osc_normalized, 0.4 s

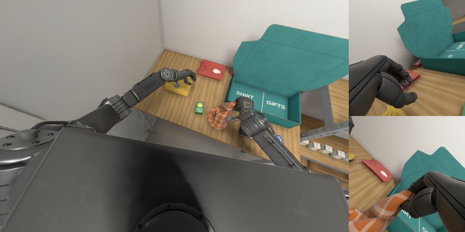R 460 -250 1009, 39 -3 -92, 92 -7 39, 0, tips 13 38 102, 17 48 106, 4 45 104, -11 42 102, -23 44 92. L 607 -11 970, 9 -52 -85, -73 55 -41, 18, tips 12 -24 104, 18 -54 106, 3 -54 105, -11 -55 102, -23 -57 92. Base. Camera 112 10 1538, 40 7 -91, 18 -98 0

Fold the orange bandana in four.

[0.111, 0.110, 0.371, -0.005, -0.191, 0.093, 1.00, 0.000, 0.000, 0.000, 0.000, 0.000, 0.000, 0.000, 0.000, 0.000, 0.000, 0.000, 0.000, 0.000, 0.000, 0.000, -0.131, -0.010, -0.001, -0.162, 0.064, -0.050, 0.39, 0.000, 0.017, 0.002, -0.001, -0.018, 0.002, 0.000, -0.019, 0.000, 0.000, -0.019, 0.000, 0.000, -0.018, 0.000, 0.000, 0.000, 0.000]
